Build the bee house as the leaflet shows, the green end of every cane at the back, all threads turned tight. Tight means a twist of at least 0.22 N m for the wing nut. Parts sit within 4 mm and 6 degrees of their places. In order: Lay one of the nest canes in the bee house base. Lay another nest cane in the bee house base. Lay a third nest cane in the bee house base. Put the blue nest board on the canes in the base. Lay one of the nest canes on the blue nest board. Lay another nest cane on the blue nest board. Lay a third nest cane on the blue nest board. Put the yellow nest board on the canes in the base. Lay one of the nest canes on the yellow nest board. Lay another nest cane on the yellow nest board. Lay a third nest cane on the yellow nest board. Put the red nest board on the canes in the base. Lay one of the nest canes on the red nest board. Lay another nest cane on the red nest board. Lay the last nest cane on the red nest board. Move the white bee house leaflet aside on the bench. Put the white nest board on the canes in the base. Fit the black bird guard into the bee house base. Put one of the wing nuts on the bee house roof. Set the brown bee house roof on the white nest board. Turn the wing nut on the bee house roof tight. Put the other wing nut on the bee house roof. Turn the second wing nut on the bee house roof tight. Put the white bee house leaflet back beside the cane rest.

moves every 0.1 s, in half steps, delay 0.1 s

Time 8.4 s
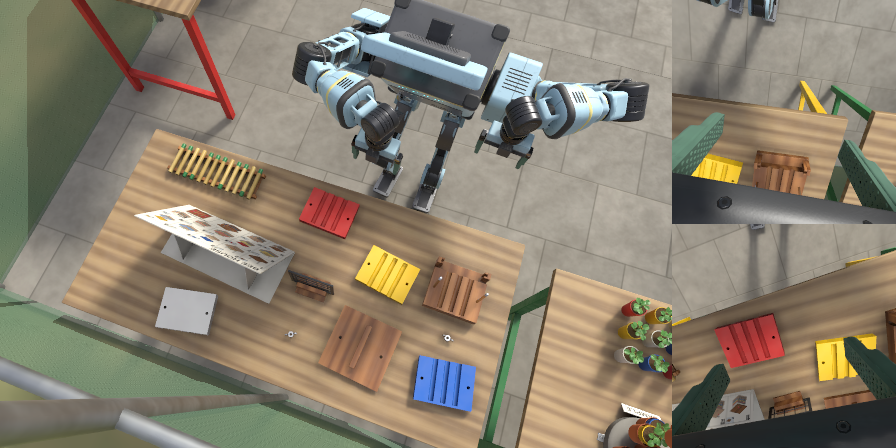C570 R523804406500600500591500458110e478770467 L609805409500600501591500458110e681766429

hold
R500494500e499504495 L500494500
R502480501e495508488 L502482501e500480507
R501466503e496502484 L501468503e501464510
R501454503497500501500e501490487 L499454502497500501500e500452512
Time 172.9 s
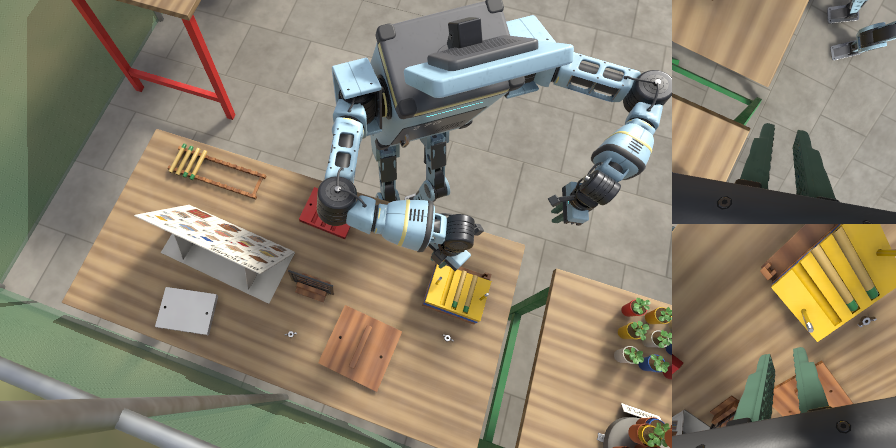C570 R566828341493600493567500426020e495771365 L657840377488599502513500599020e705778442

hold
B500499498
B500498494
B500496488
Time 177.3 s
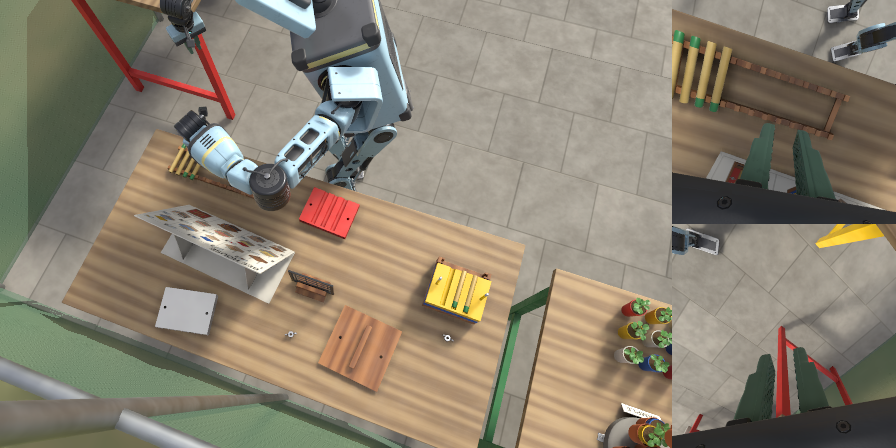C570 R373829531495600508417500444020e407771597 L395840435504599512596500473020e452778378

hold
hold
hold
hold
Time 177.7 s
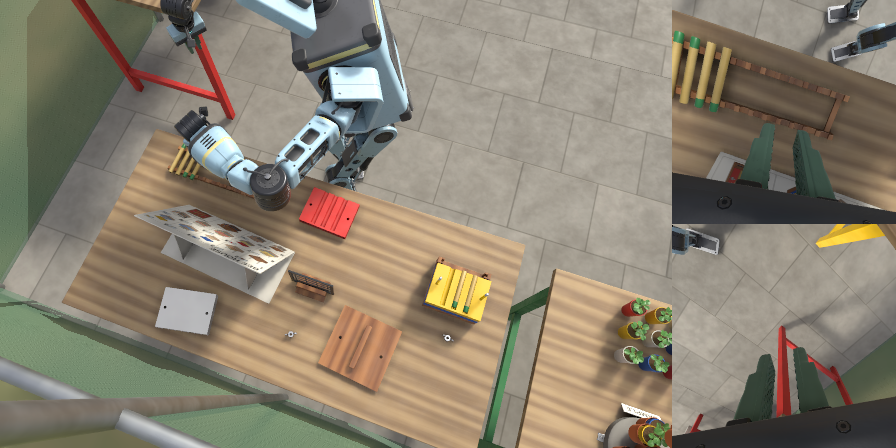C570 R373829531494599508417500444020e407771597 L396840435504599512596500473020e452778378

hold
hold
L493508505497500501500
L484518512495502501500
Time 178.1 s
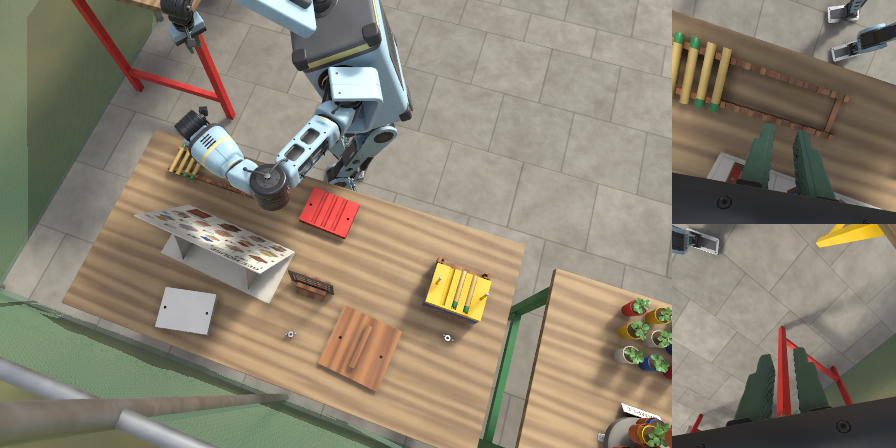C570 R373828531494599508417500444020e407771597 L396840435503599512596500473020e452778378

L474532522492502502500
L462542529486502504500
L453552538483504506500
L446558543480506507500
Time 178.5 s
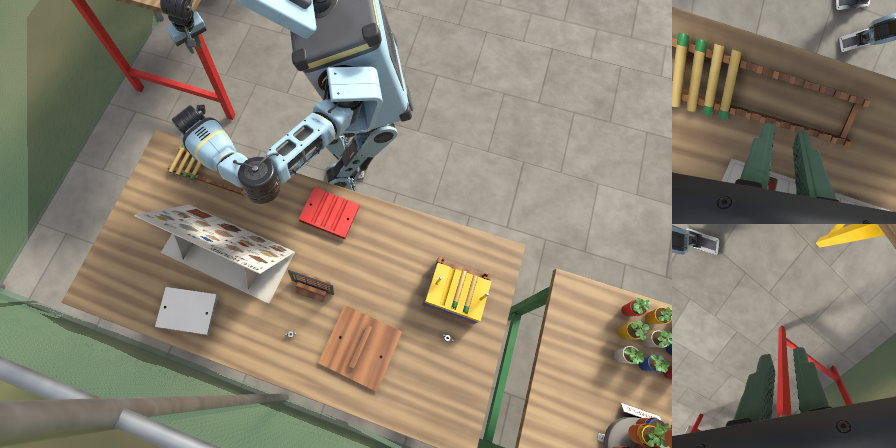C570 R373829531494599508417500444020e407771597 L387850441501600502596500470020e441780387

L443562543480506507500
L444560542482504508500
L451554537484504507500
L459546532485504505500
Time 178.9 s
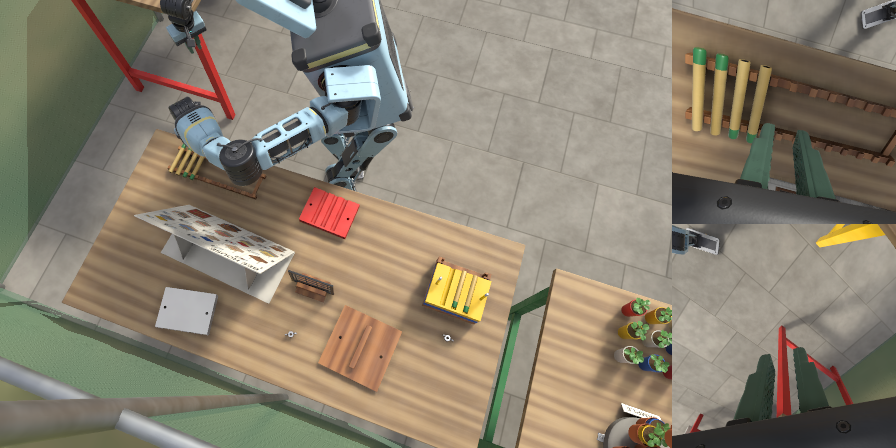C570 R373829531494599508417500444020e407771597 L377862449497599489594500467020e431784399

L470534524488504505500
L479522516494502503500
hold
L497502501499500502500
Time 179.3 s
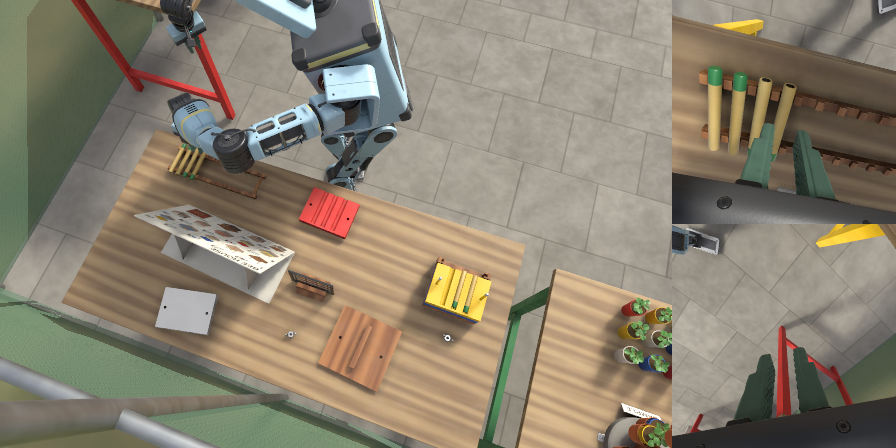C570 R373829531494599508417500444020e407771597 L371868454494598482594499465020e424788410

hold
hold
L499512495
L497526489e500508500
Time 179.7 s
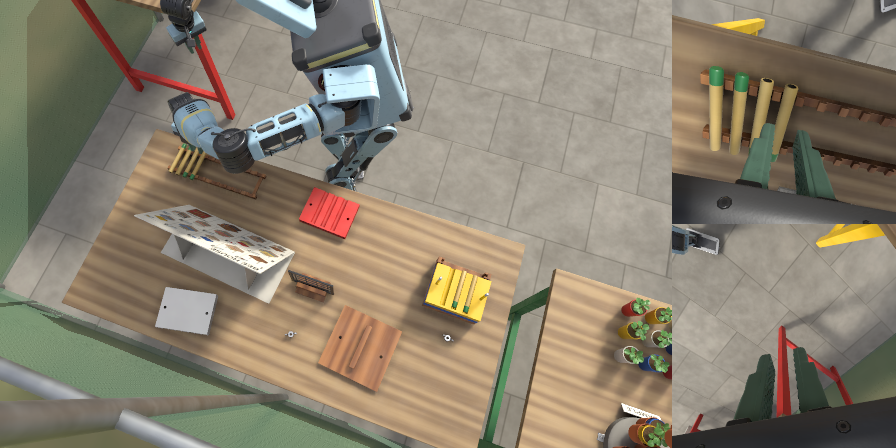C570 R373829531494599508417500444020e407771597 L371868454493598482594500465020e424789410

L496546484500502500500e499518502
L494556483
L496550486
L497534494
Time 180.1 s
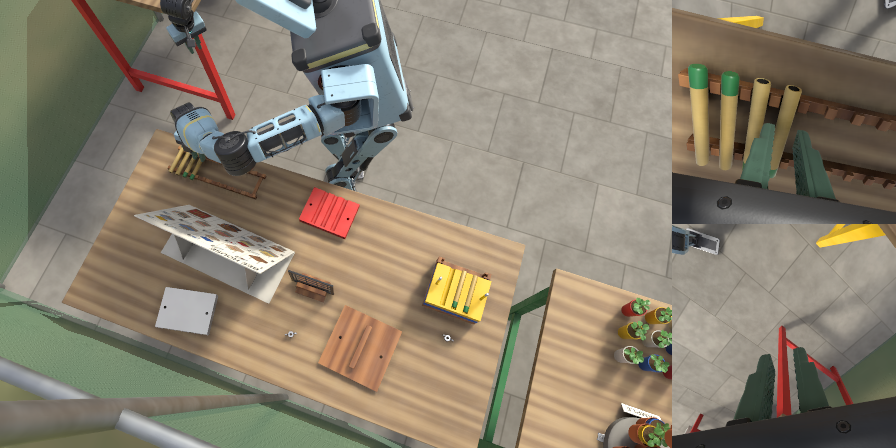C570 R373829531494599508417500444020e407771597 L370879451493598482593500464020e424793411

L498516499
L502506501
hold
L500500500
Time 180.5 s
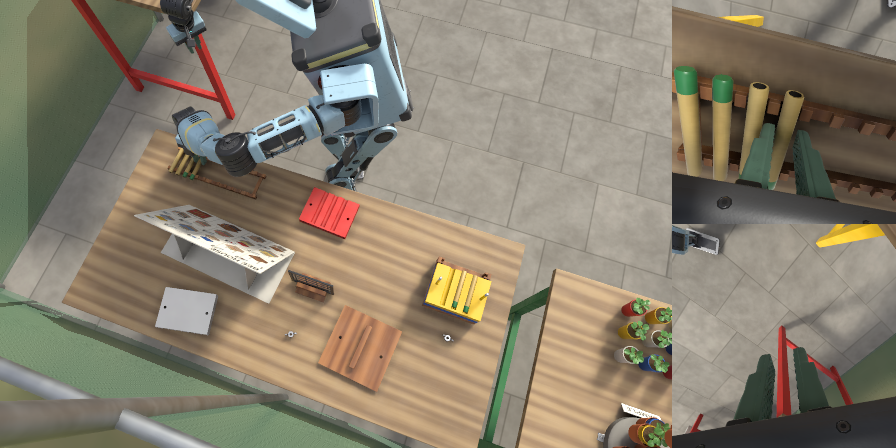C570 R373828531494599508417500444020e407771597 L370882450493598482593500464020e424795411

L498500499500500500480
hold
hold
hold
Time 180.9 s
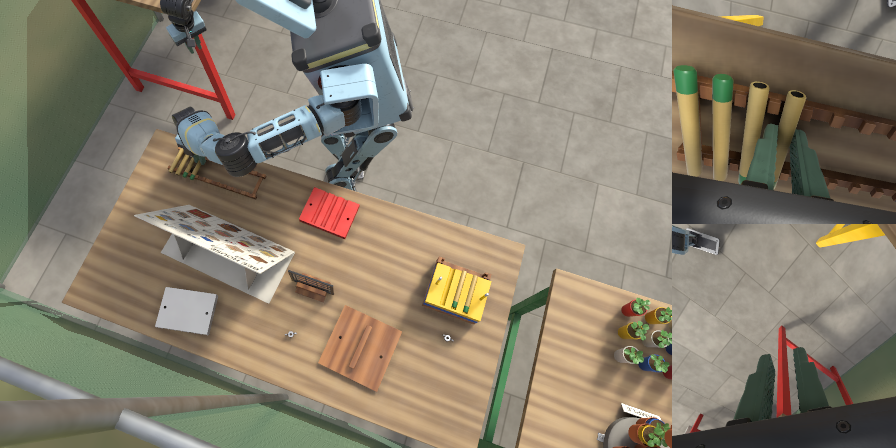C570 R373829531494599508417500444020e407771597 L370882450493598482593500464014e424796411

L500498500
L500486500
L501470498
L508450491497506501500
L516434479492514502500
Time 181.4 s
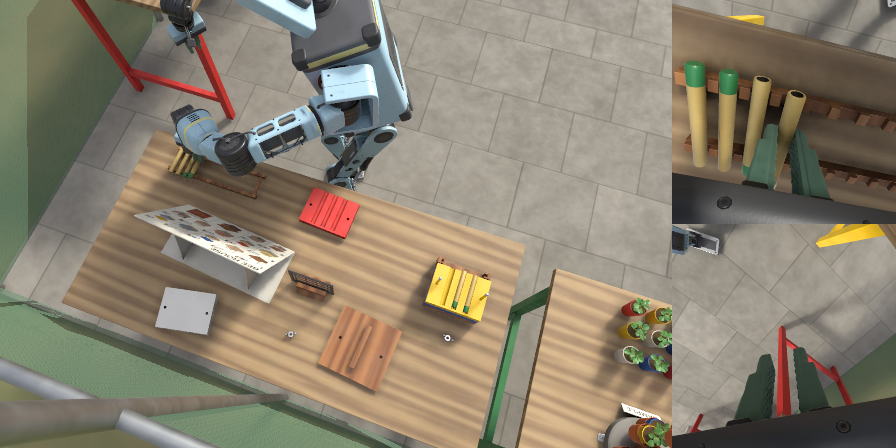C570 R373829531494600508417500444020e407771597 L370876449492598481593500462014e425792409

L528426463484524507500
L539426448478534510500
L541426445479536513500
L538426446480536514500e549442443
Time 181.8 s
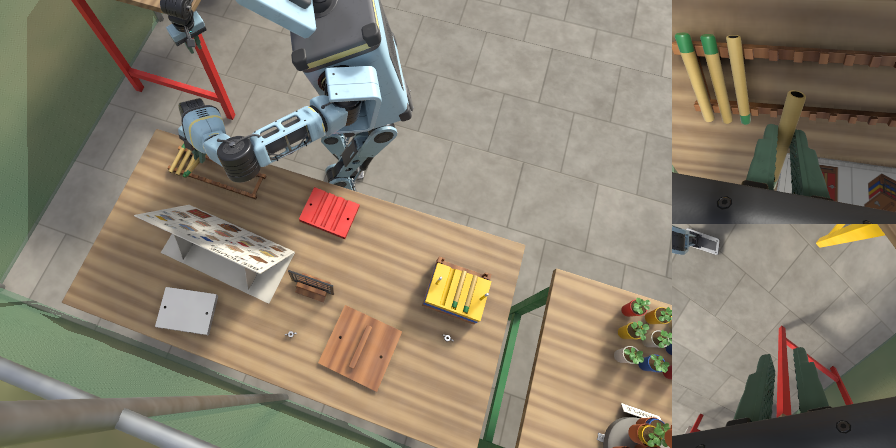C570 R373829531494600508417500444020e407771597 L376861441481594472583500445014e430782401

L533430447481534512500
L527440453487530511500
L514458464493524505500
L503474474496516502500
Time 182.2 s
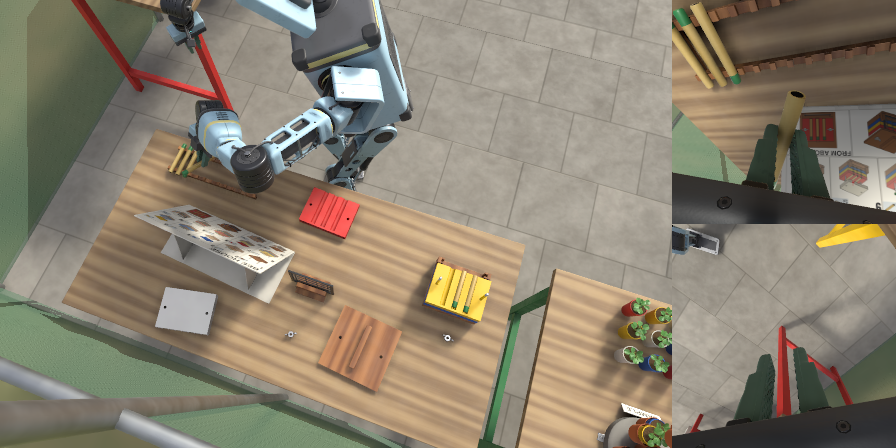C570 R373829531494600508417500444020e407771597 L383847430465588469567500426014e442772388

L500488488499508502500
L499498497500502500500
hold
hold
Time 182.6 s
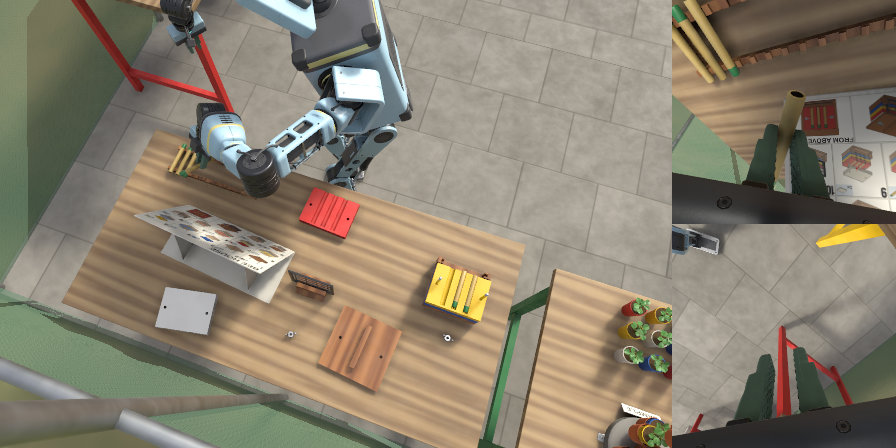C570 R373829531494599508417500444020e407771597 L383844428463588470563500422014e446771384

hold
B499501505
B498503513
B498505522
L502500497 B497507530
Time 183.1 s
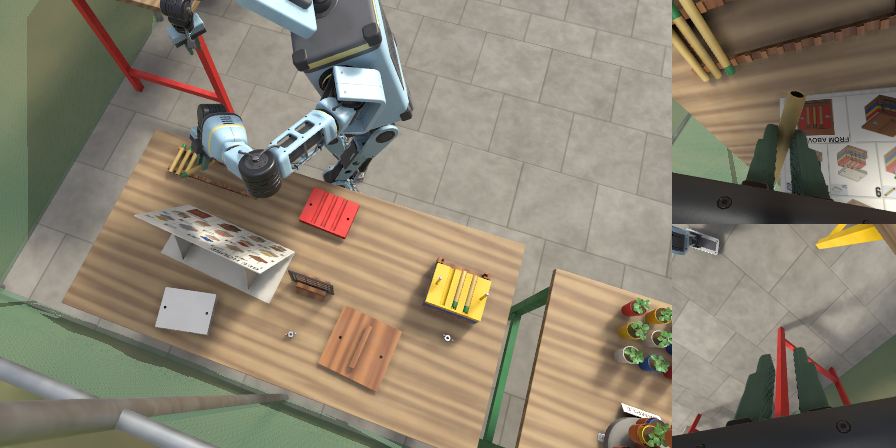C570 R373829527494600508419500442020e405771592 L386844424464588469565500424014e451771381

B495509539
B494511547
B493512554
B492513560
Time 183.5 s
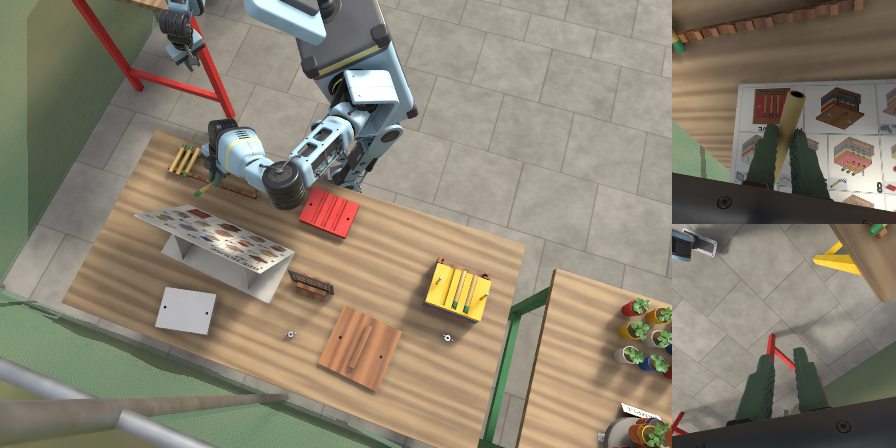C570 R374829510493600507425500434020e399771580 L398844409468588465573500432014e466771374

B491514566
B490515570
B490516574
B490517577
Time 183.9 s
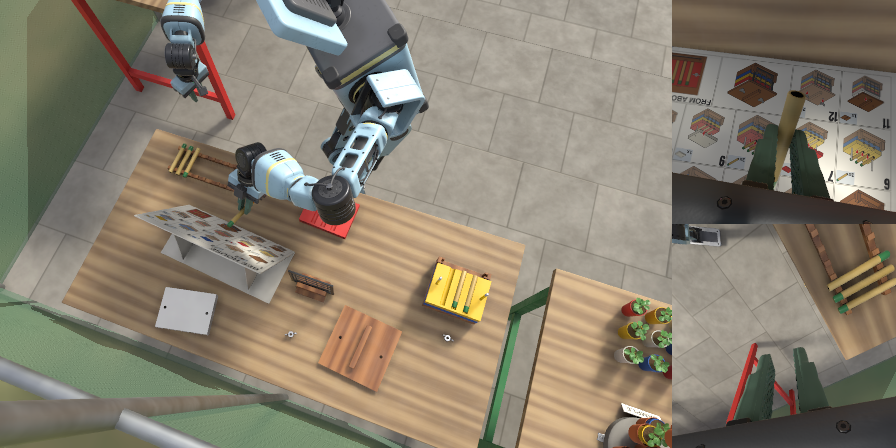C570 R383829474492600506442500418020e391771544 L429844381476588459587500450014e508771362

B489518579
B489518580
B489517580
B489517579
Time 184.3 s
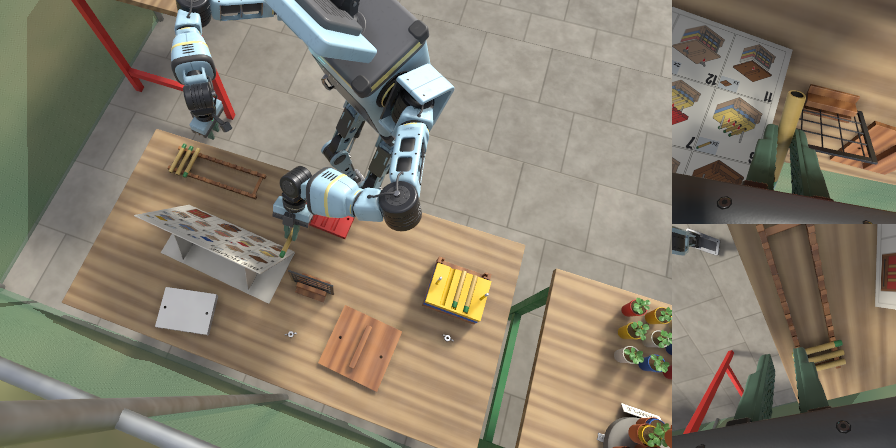C570 R399829443491599504461500408020e391771518 L464844363486588455595500469014e540771361

B490516576
B490516572
B491515568
B492514563
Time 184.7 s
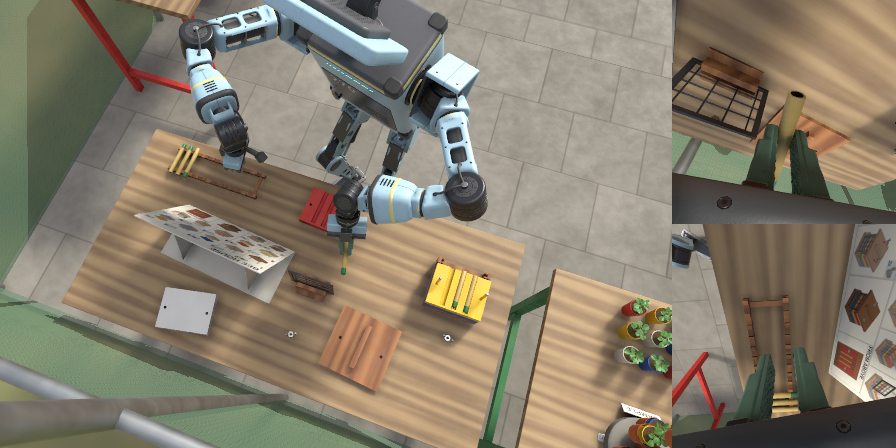C570 R423829415490599502484500401020e398771485 L505844351497588453600500493014e579771367

B492512558
B493511551
B495510543
B496508535
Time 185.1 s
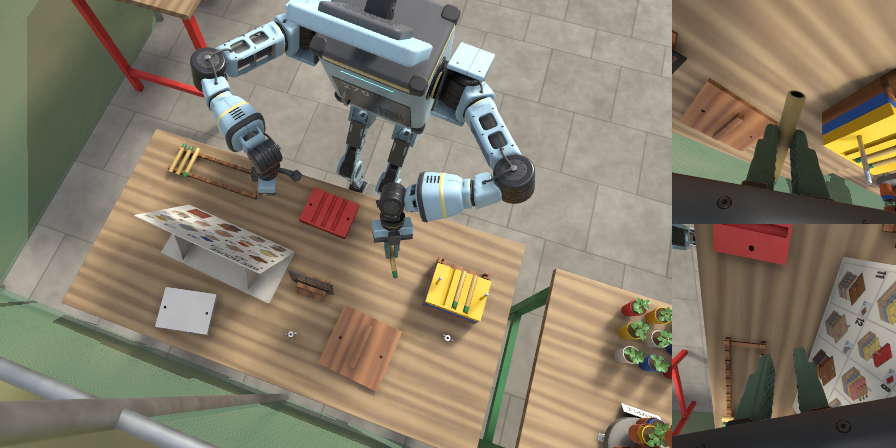C570 R448828396490599500503500400020e411771458 L541844350506588453599500512014e613771381

B497506527
B498504518
B499502509
hold
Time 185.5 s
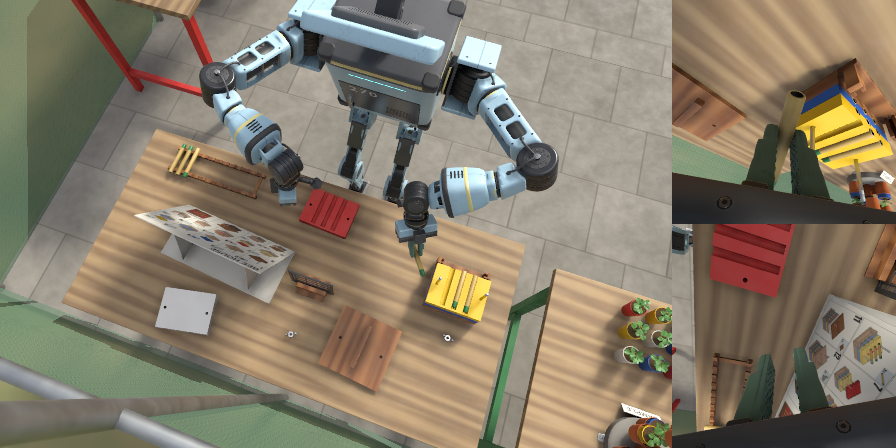C570 R458828390490599499511500401020e415771450 L554844351509588453598500520014e622771386

hold
hold
hold
L503498499
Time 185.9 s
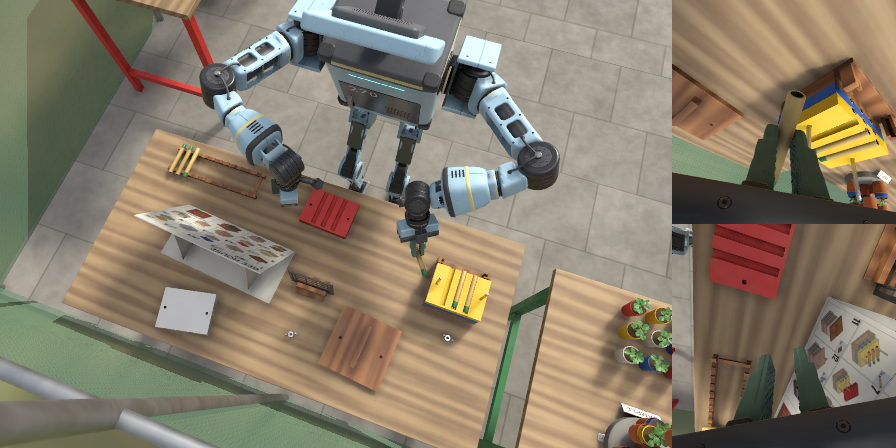C570 R458829390490599499511500401020e415771450 L554844351510588453598500520014e621771386

L510494494500506500500
L521486487502514501500
L535480472508526502500
L545476457513536501500
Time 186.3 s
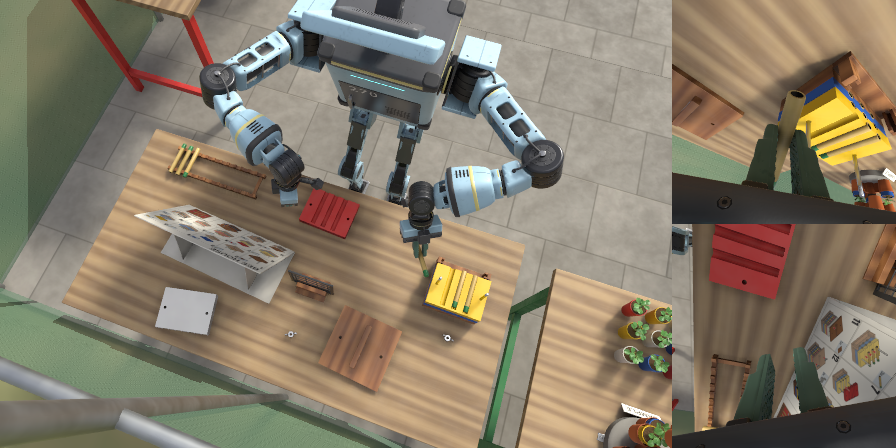C570 R458829390490600499511500401020e415771450 L556843349507588454599500515014e625771388

L558478450519542499500
L566482450523544497500
L572496456526544494500
L575516465527544493500
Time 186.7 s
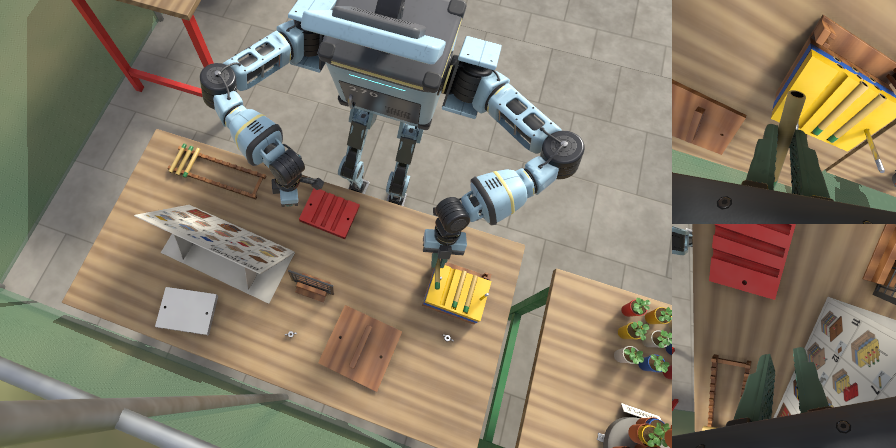C570 R458828390490599499511500401020e415771450 L571838338494595469598500481014e639773395

L554544478519530495500e504514500
L523564492
L504560500
L502542501
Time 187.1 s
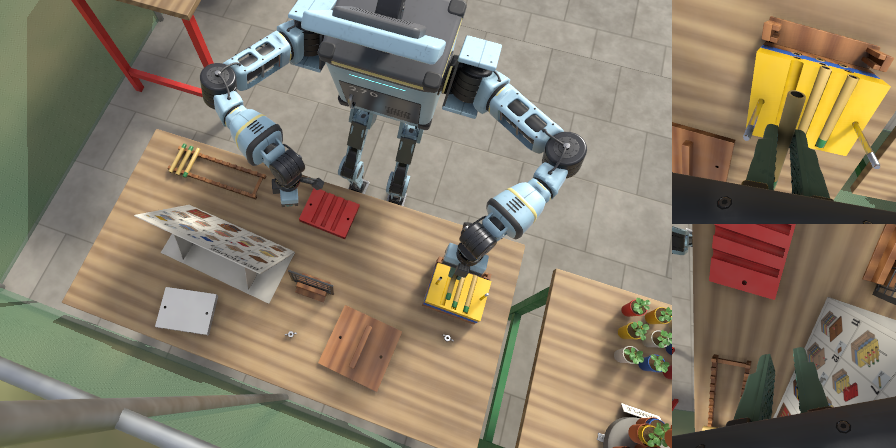C570 R458828389490599499511500401020e415771450 L580847334493598482594501465014e640776395

L502522501
L502508501501500498500
hold
hold
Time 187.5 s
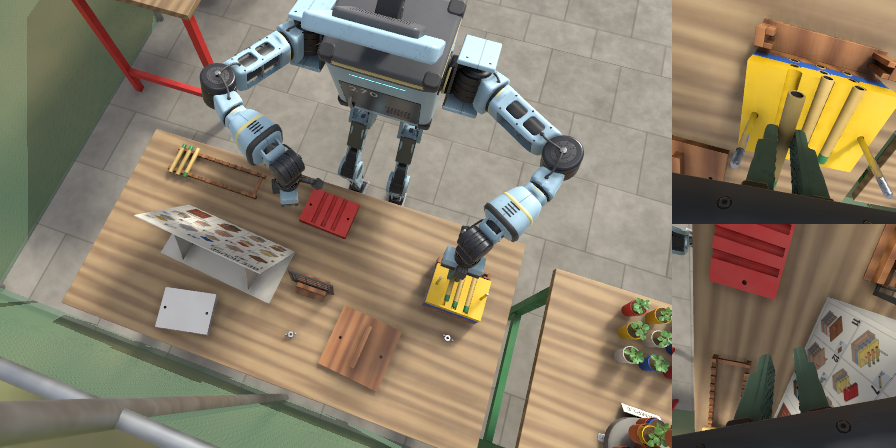C570 R458829390490599499511500401020e415771450 L581853334493598482593500464014e640778394

hold
L500500500
L500504500
L500514500
L499528502
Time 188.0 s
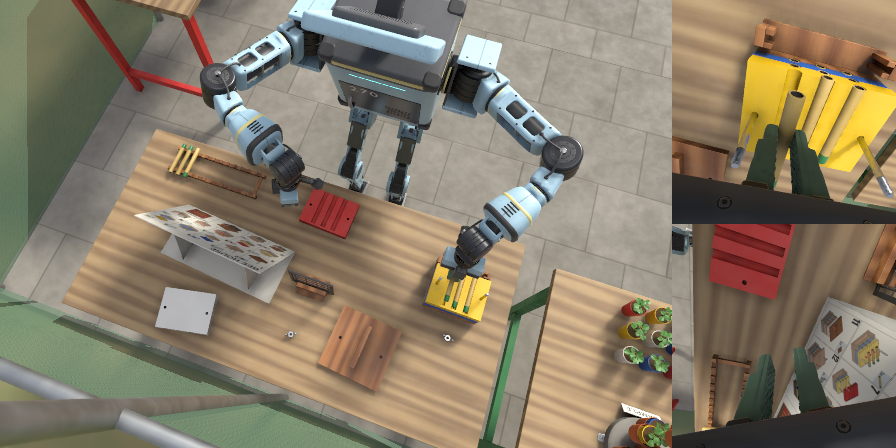C570 R458829390490599499511500401020e415771450 L580853334493598482593500464014e639778394

L499544502
L500550500500502500500
L500540500
L499524502
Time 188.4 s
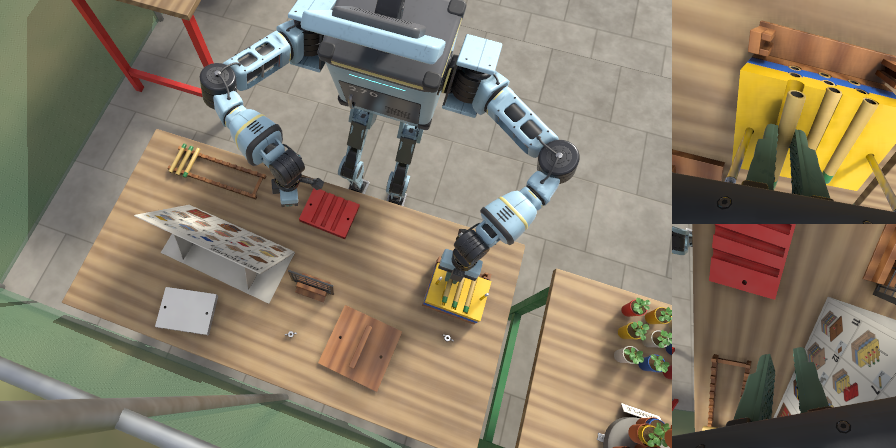C570 R458829390490599499511500401020e415771450 L580862335494598482593500464014e638781393

L500510500
L500502500
hold
hold
L500500500500500500510
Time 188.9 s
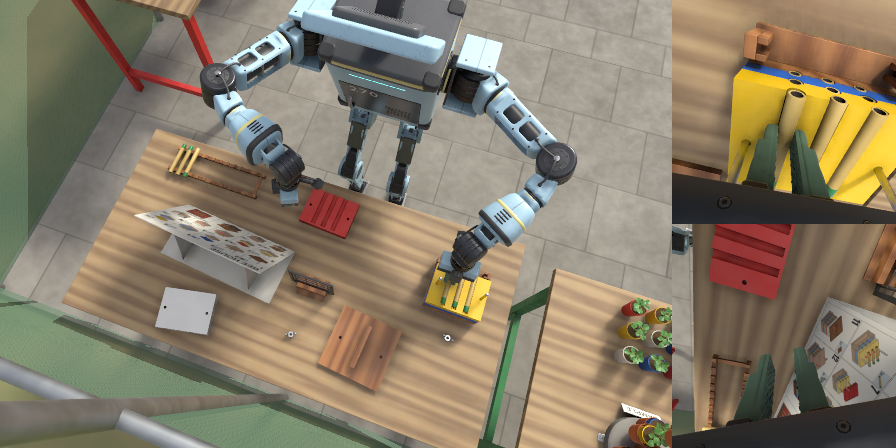C570 R458828390490599499511500401020e415771450 L580865335493598482593500463014e638782393

L500500500500500500506
hold
hold
L500494500
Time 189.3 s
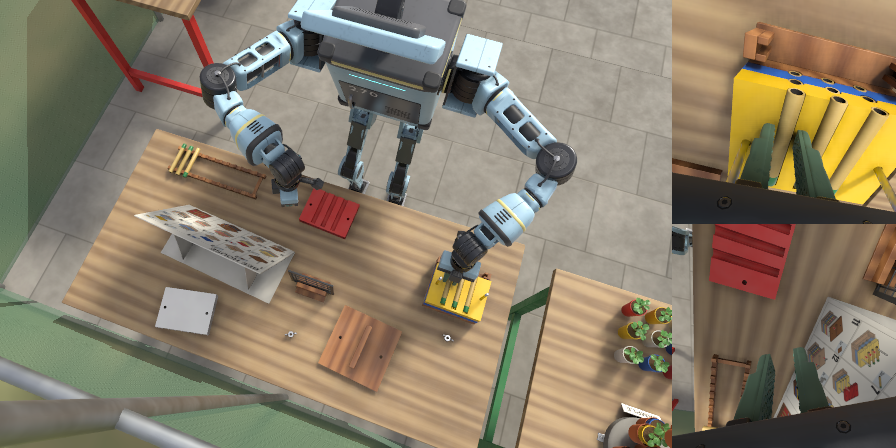C570 R458829390490599499511500401020e415771450 L580865335493598482593500463020e638782393

L500482500
L500464500
L502448501e508478507
L502438501e508472509
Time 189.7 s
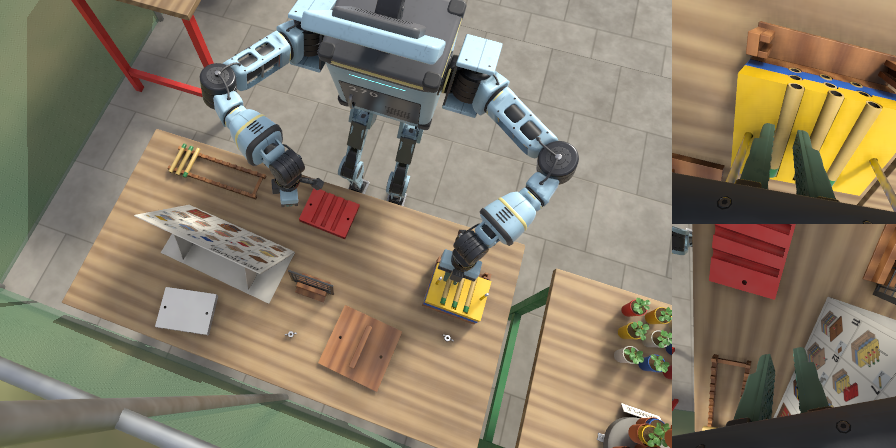C570 R458829390490599499511500401020e415771450 L580861335493598482593500463020e639781393

L500426500e507474508
R495496504500502500500 L489426507500490500500e503474506
R482496520501506498500 L467452525503466499500e485476494
R469486530499508497500 L443474539504446500500e466474483
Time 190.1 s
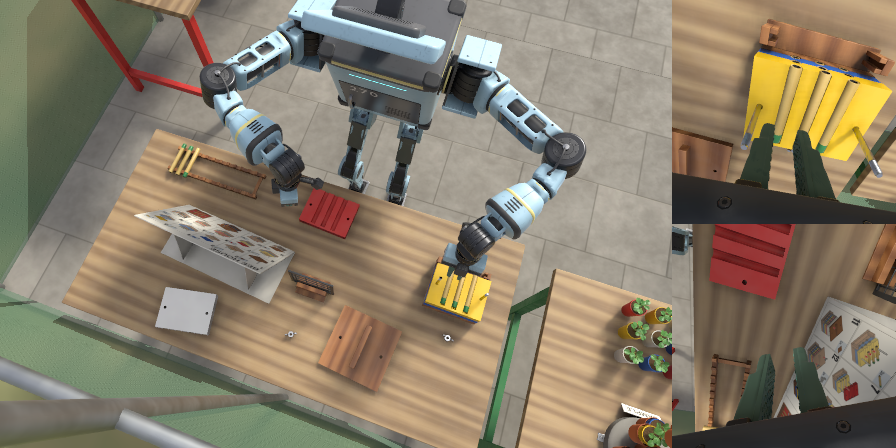C570 R457828391490600499510500400020e413771452 L579844336494598482595500470020e639774395

R461482535499510497500 L428500549504434500500
R458484538501512498500 L423520553506426501500
R457484540501512498500 L422530556506422501500
R457480542499512497500 L418530559506418501500e422492467
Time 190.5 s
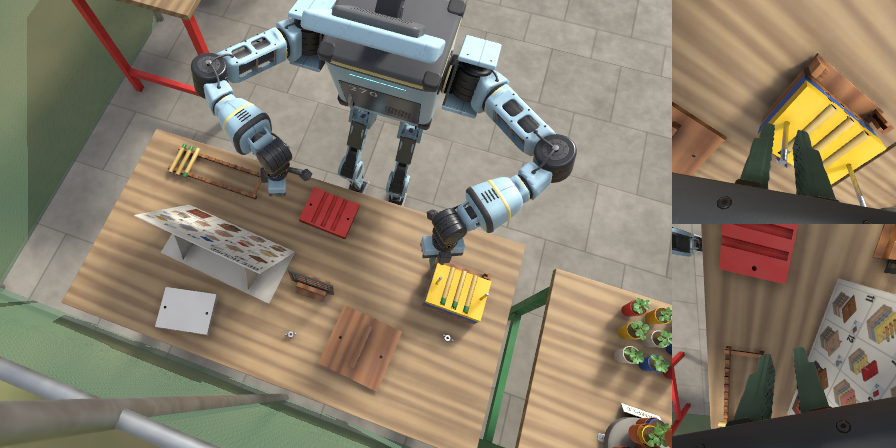C570 R450825397492600500503500400020e408770459 L565844345502599484599500514020e630771390

R456480544499512497500 L417528561507418504500e420496470
R455482543502512497500 L417528561507418504500e420502475
R456482541502512497500 L415526560504416505500
R457482542501512498500 L415528560504416505500
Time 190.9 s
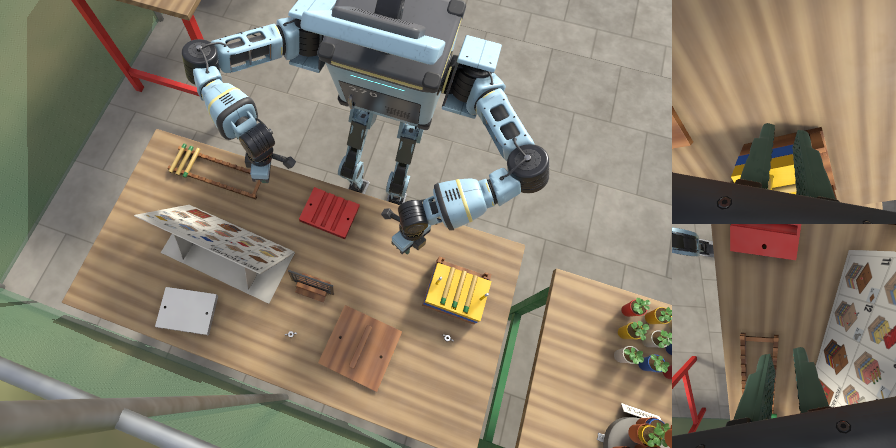C570 R440821407494600500494500400020e401770471 L547851358509599491573499569020e613771383

R456482544501512498500 L414528561504418505500
R455482543499512497500 L412524560501418505500
R455482543499512497500 L413524559500416507500e421510496
R455480543499512497500 L413526559500416507500e421510501
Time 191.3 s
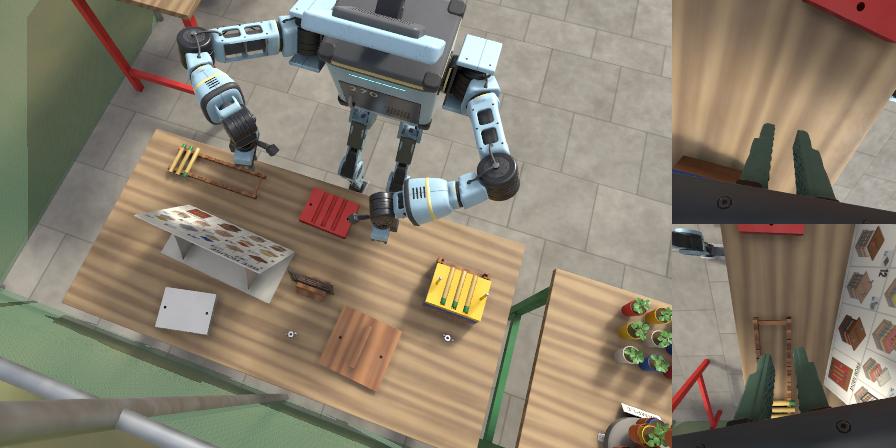C570 R429816417496600500483500401020e395771487 L525857373509600499510500599020e590774380

R456480541499512497500 L413526559501418505500e419514504
R457482542501512498500 L412526558500418504500
R457482542501512498500 L412526558497418505500
R456482541499512497500 L414524554497418505500
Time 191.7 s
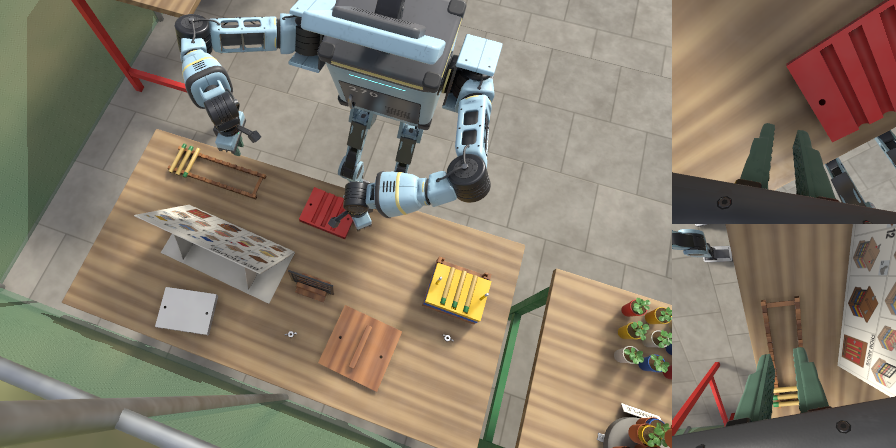C570 R420813426498600500475500403020e393773496 L508863385505600503457500590020e577776381

R459484539499512497500 L420524551497424505500
R464486535501510498500 L430522545498434503500
R474490525500508500500 L451516534499450502500
R485494514 L470510520499468502500
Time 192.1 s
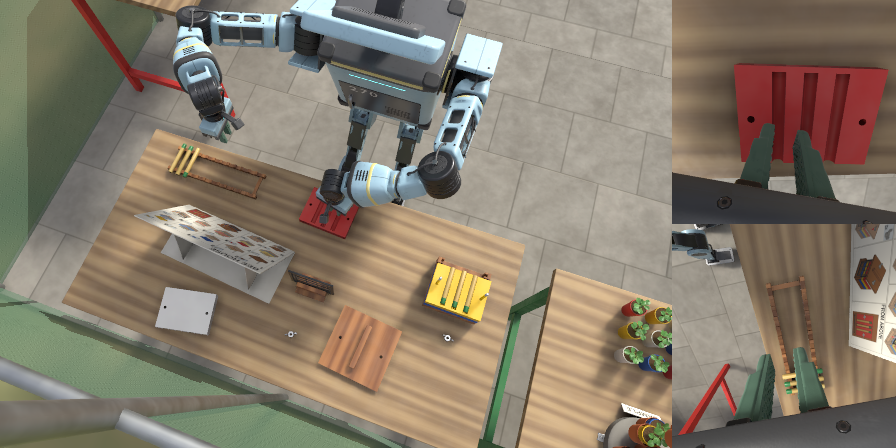C570 R411809434500600500467500406020e392775506 L490868396501600501415500553020e560780386

R494496506500502500500 L486504508499486502500
hold
L500500500500500500500
hold
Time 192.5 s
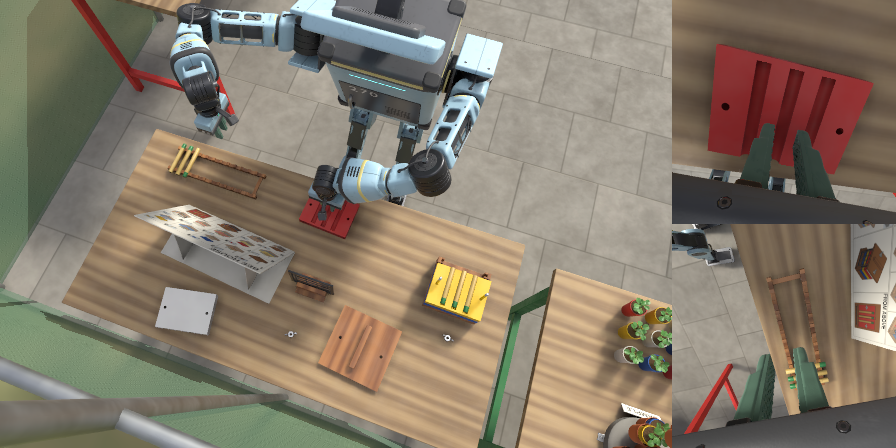C570 R409808436500600500465500407020e392776508 L486869399500600501408500540020e556781387

L500502500500500500540
L500510500500500500540
L502520501500500500539
L502526501
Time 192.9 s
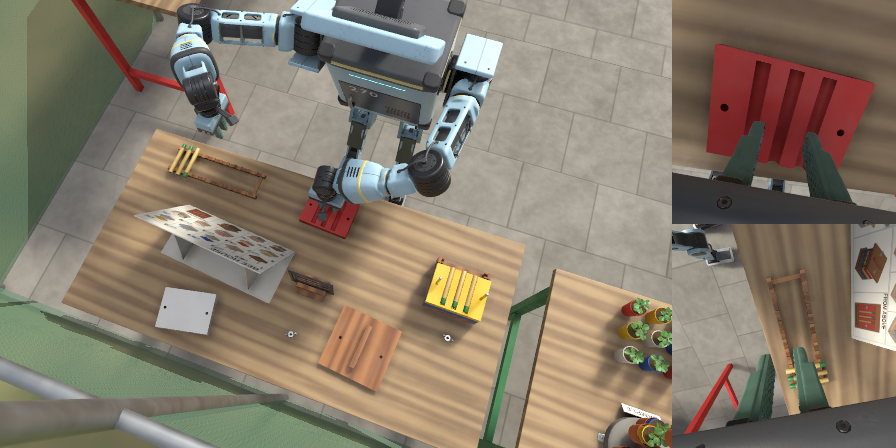C570 R409808436500600500465500406020e392776508 L486871399500600501408500539045e556782388

L499530502
L499532502
L500532500
L500528500
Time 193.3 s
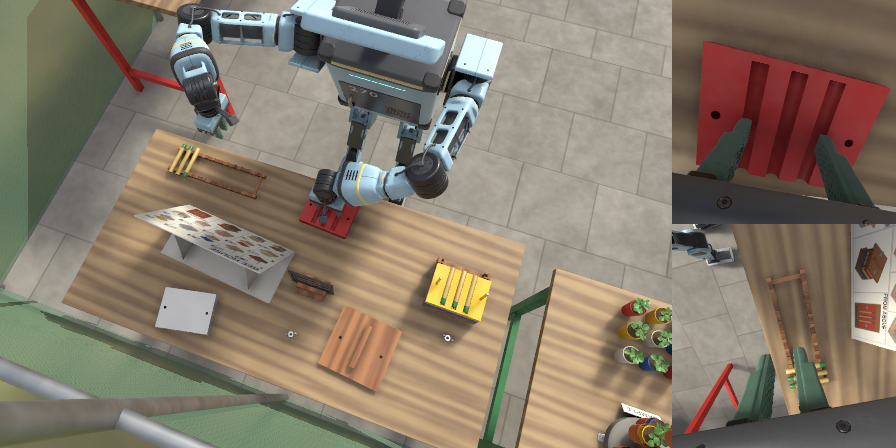C570 R409808436500600500465500406020e392776508 L486877399500600501408500539062e554786388

L500522500
L502514501
hold
L500500500
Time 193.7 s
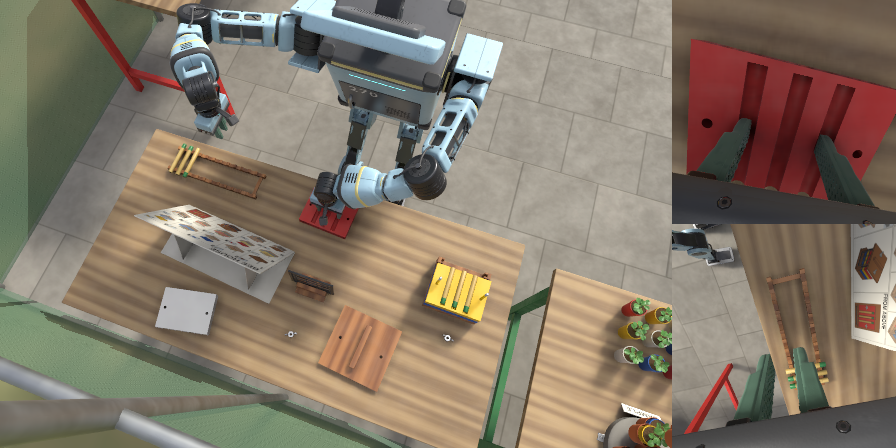C570 R409808436500600500465500406020e392776508 L487881400500600501408500540062e554789388

hold
L500500500500500500460
L500500500500502500460
L500500500500500500460
L500500500500500500490
L500496500500500500490e496490502
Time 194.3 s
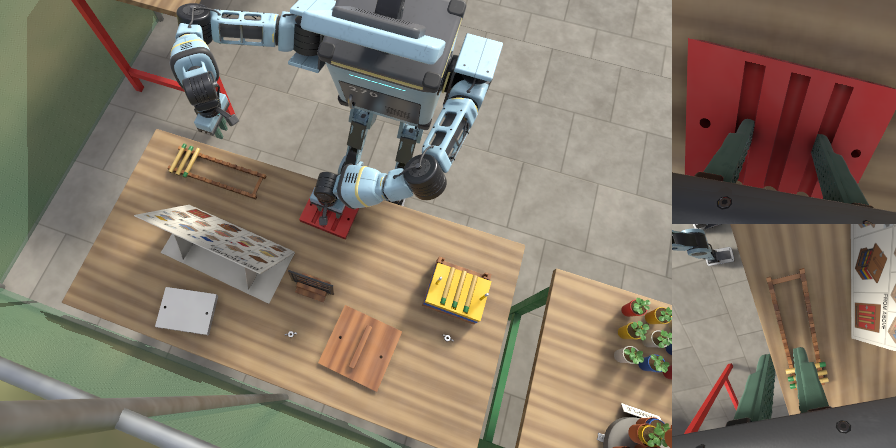C570 R409808436500600500465500406020e392776508 L486881400500600501408500540056e554789388

L500484500500500500490
L502466497
L516448488
L532436477497500501500
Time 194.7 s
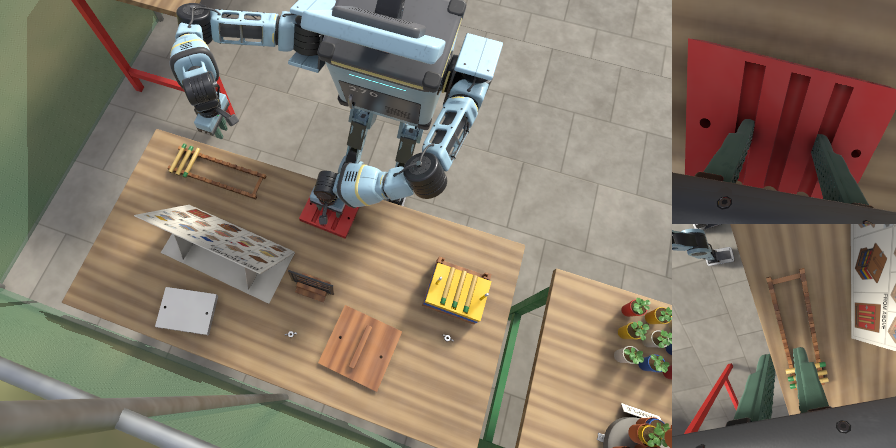C570 R409808436500600500465500406020e392776508 L487878399500600501408500540056e554786388

L554438462
L567444451497500501500
L575448446
L576450444497498501500
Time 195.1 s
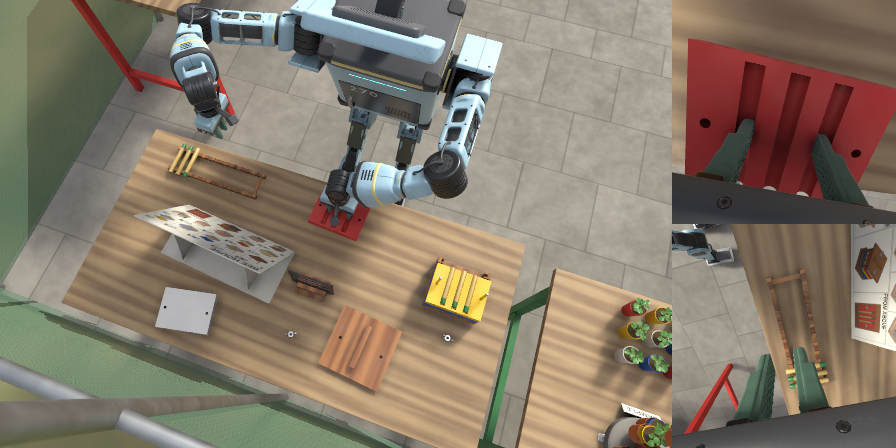C570 R409808436500600500465500406020e392776508 L497865391499600499408500540056e567776384

L576452444496498502500
L576452444495500501500e584464498
L576450444495500501500e583462504
L574448443495500501500
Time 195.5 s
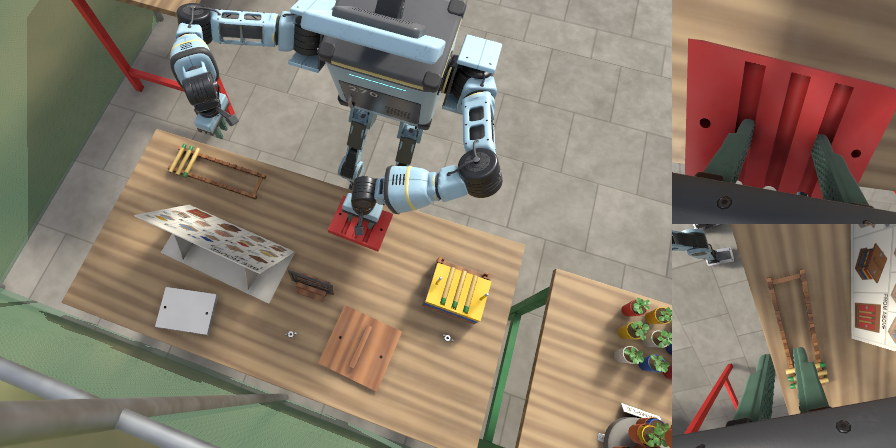C570 R409808436500600500465500406020e392776508 L514854379498600496408500539056e587768381

L576450444495500501500
L576450444495500501500
L577456443495498501500
L579460442495496501500
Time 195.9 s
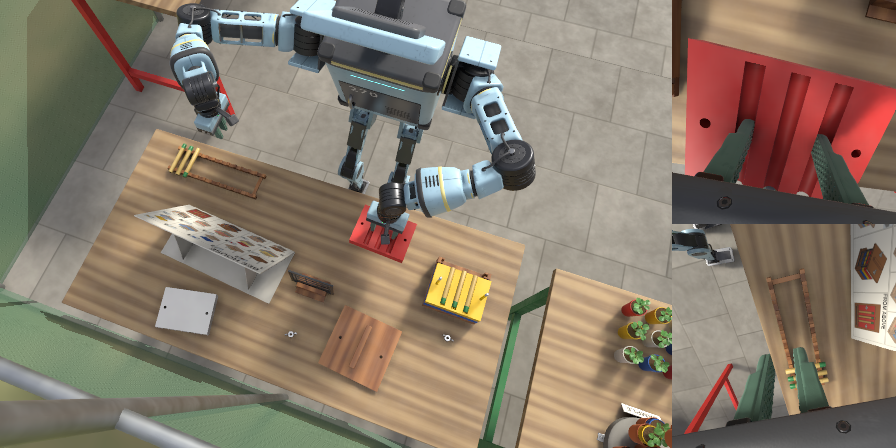C570 R409808436500600500465500406020e392776508 L531843367496600492408500539056e606763384

L581464443e572494523
L583470444497496501500e563498522
Re502494501 L582474441500494500500e557502521
L585480440501494498500e546510517
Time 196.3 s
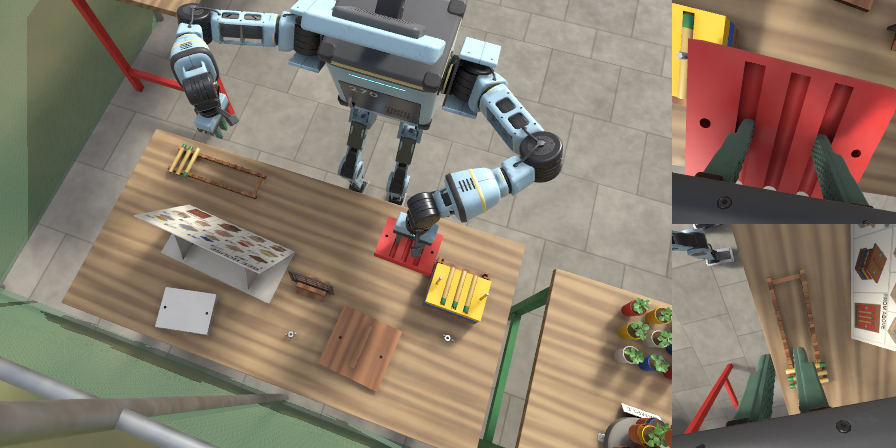C570 R409808436500600500465500406020e392776508 L549835354495599489407499537056e622762389

L584482438503496499500e539510516
L586496439506498497500e526516508
L584498438507500495500e518514505
L580502437509500496500e505516499
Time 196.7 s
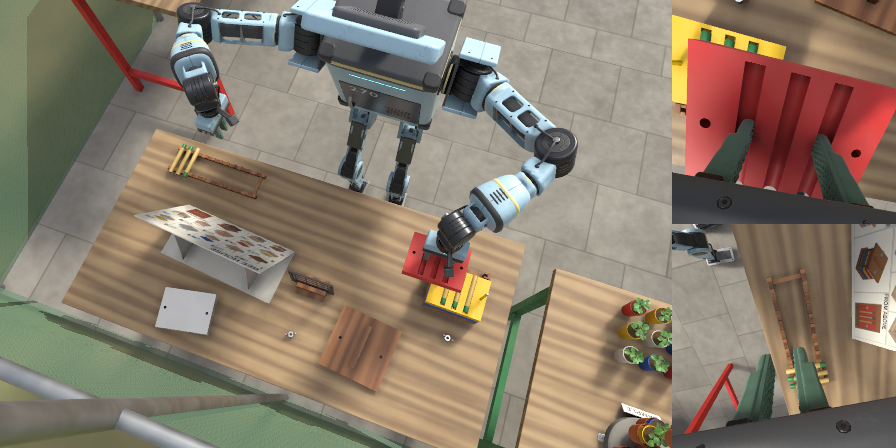C570 R409808436500600500465500406020e392775508 L571832339497600493406499534056e631766392

L575508442509502496500e493514492
L563512451507502495500
L539516469504500498500
L517520487501500498500
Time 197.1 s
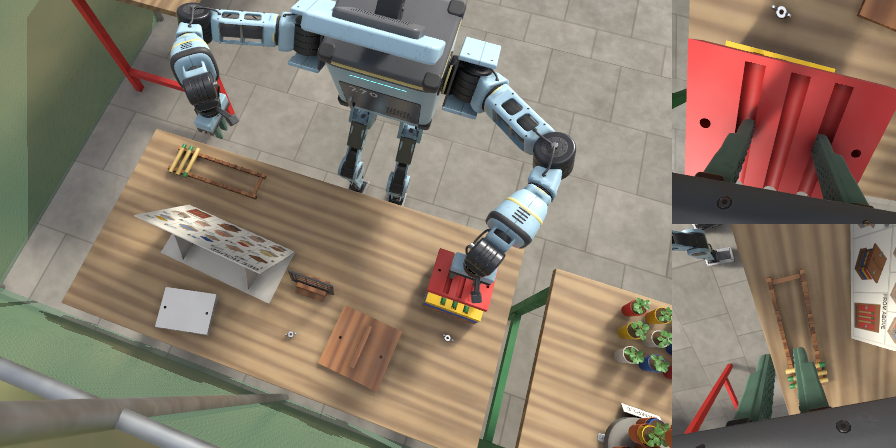C570 R409808436500600500465500406020e392775509 L585834328499600499406500535056e630768391

L505510496
hold
hold
hold
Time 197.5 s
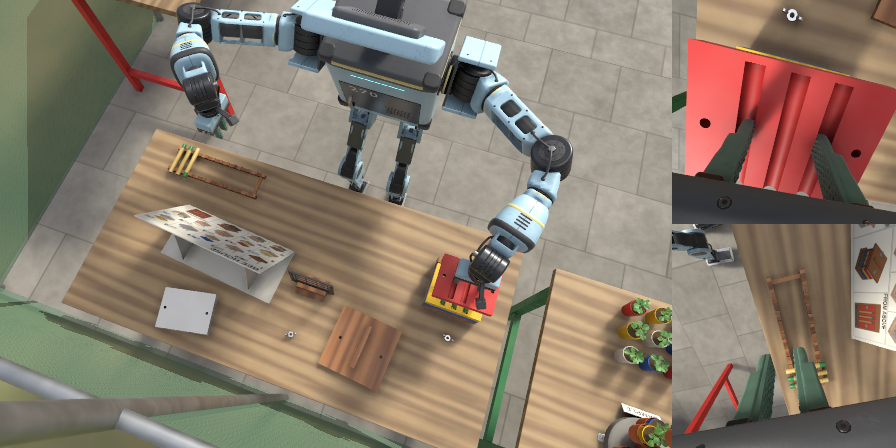C570 R409808436500600500465500406020e392775508 L587836326500600500406500535056e630770390

L499500502
L498508503502502501500
L498518503501502503500
L498524503
L499522502
